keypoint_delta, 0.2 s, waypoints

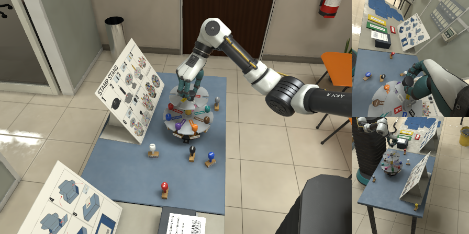R 46 606 724, 0 100 0, -72 -1 -69, 25, tips 14 28 124, 24 68 125, 6 68 125, -11 43 56, -22 41 51. Base. Camera 888, -1 71 71, 100 1 0

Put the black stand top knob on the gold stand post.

R496488547491500492512501513t503530488i498484495m500485494r500500500l501499501 B500500500
